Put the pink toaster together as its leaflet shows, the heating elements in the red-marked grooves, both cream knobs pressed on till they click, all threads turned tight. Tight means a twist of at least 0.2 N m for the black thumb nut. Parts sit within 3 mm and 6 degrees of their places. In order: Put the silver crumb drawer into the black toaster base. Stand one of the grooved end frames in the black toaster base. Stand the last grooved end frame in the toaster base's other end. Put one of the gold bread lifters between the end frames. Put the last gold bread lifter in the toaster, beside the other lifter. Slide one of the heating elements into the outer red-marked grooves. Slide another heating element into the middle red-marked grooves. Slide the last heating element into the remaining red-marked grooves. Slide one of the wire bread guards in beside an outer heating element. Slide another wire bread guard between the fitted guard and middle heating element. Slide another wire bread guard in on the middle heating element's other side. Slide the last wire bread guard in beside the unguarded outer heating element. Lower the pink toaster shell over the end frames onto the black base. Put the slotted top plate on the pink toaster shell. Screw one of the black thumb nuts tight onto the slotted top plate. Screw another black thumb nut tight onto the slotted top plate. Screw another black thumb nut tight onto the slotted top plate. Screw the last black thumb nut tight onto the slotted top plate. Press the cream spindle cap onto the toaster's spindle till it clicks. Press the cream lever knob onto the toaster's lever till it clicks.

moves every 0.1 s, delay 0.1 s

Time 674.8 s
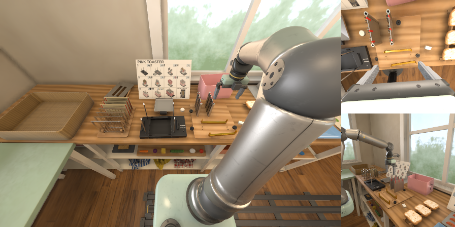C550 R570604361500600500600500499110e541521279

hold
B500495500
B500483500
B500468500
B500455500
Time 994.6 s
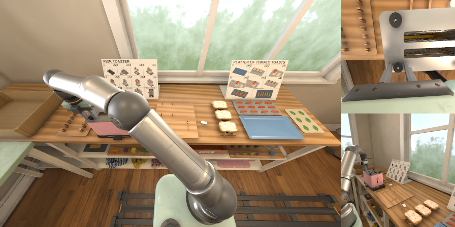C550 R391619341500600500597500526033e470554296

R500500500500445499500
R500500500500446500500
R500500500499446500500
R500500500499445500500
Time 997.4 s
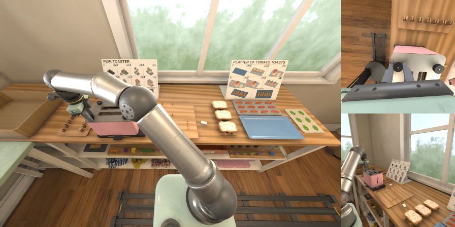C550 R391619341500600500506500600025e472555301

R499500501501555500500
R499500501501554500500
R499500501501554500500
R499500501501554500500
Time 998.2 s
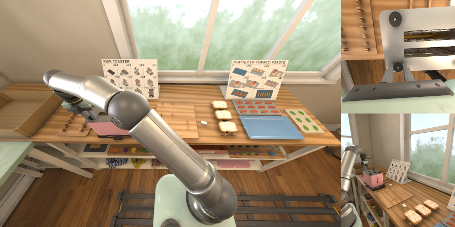C550 R391619340500600500599500484025e468553294

R500499501501554500500
R500499501501555500500
R500499501500554500500
R500499501500545500500
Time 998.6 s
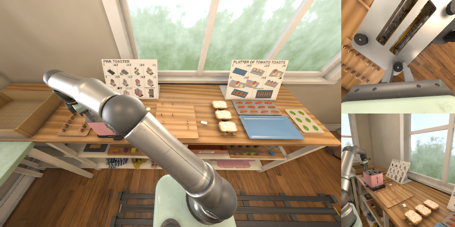C550 R391619340500600500556500417025e466554291

R500499501501534500500
R500499500501519500500
R500500501500507500500
hold
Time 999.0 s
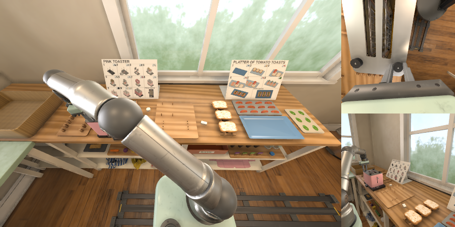C550 R391619340500600500518500402026e465554289

hold
R499500501500515500500
R499500501500527500500
R500500501501520500500
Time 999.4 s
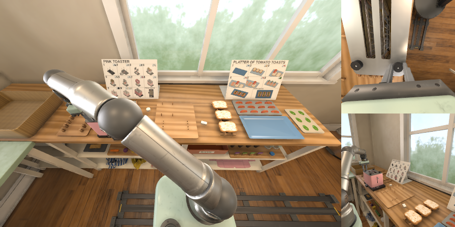C550 R391619341500600500503500400025e464554289

hold
hold
R500500501500515500500
R500500501500527500500
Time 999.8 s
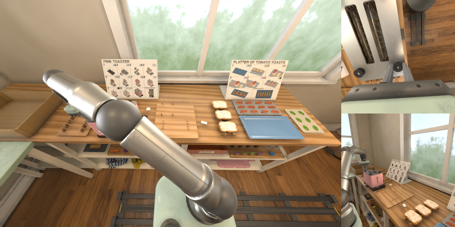C550 R391619341500600500490500401024e464554288

R500500501500521500500
hold
hold
R500500501501503500510
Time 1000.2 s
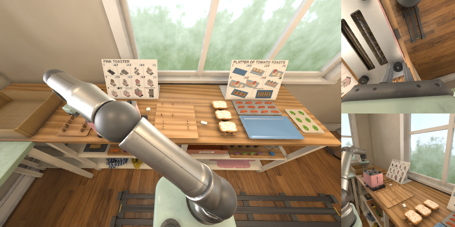C550 R391619341500600500469500405024e464555288

hold
hold
R500500499
R500499499
